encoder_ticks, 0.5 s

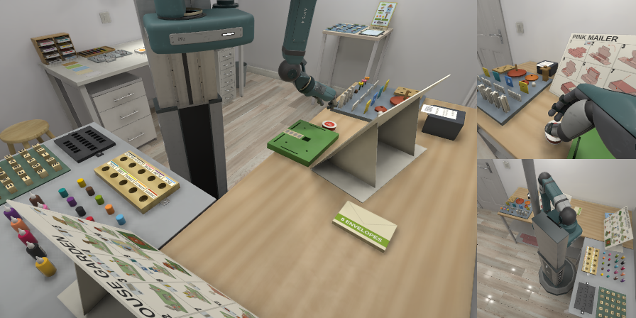R joints -76 71 115 -56 51, 150 503 903, -36 48 -80, 79 61 0, 13, tips 15 33 124, 24 61 126, 6 61 126. Torso joints 859. Base. Camera 890 -141 1357, -74 27 -62, 36 93 -2
1185,2857,3352,1408,2630,13,15,33,124,24,61,126,6,61,126,859,0,0,2048

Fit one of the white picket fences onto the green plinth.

1124,2901,3116,1577,2657,13,15,33,124,24,61,126,7,61,125,859,0,0,2048
